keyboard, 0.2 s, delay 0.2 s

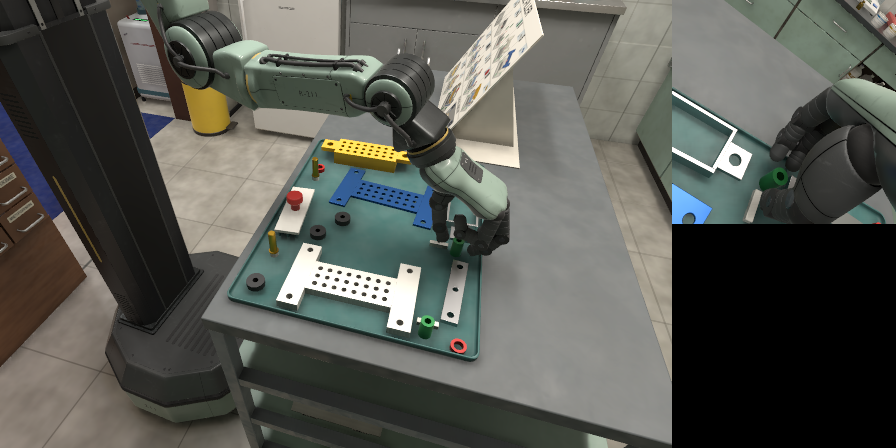R 201 450 461, -1 100 0, 94 1 -34, 29, tips 20 32 149, 30 80 150, 8 81 150, -13 48 80. Camera 1370, 1 68 74, 100 -1 0

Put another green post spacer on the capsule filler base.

-
